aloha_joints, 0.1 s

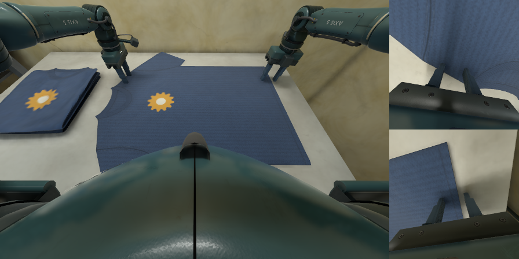R joints 102 34 -122 51 -62 76 11, 605 -332 814, 1 7 -100, 0 -100 -7, 46. L joints 102 30 -122 52 -65 77 -74, 611 305 814, 0 0 -100, -100 0 0, 43. Torso joints 261. Base. Head 0 57. Camera 98 0 1175, 54 0 -84, 0 -100 0
[1.776, 0.518, -2.126, 0.899, -1.142, 1.342, -1.287, 0.40, 1.780, 0.595, -2.135, 0.896, -1.075, 1.324, 0.187, 0.42, 0.261, 0.000, 0.000, 0.000, 0.001, 1.000]

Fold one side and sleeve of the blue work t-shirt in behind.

[1.770, 0.517, -2.127, 0.895, -1.142, 1.339, -1.289, 0.30, 1.773, 0.589, -2.136, 0.901, -1.076, 1.315, 0.197, 0.32, 0.260, 0.000, 0.000, -0.001, 0.001, 0.999]
